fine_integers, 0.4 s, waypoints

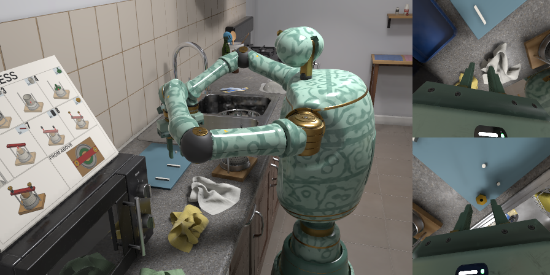R 530 -174 61, 0 0 -100, 83 -56 0, 42. L 476 176 160, 1 0 -100, -80 -60 -1, 30. Base. Camera 59 1314 726, 24 -89 -39, -97 -25 -4
52984,-17357,6082,-27730,-14675,-20,4246,47575,17630,15971,-28028,14048,-155,2985,0,0,0

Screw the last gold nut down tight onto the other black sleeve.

52917,-17362,3112,-27594,-14905,18,3946,47593,17625,15954,-28027,14051,-151,2985,-16,1,-1
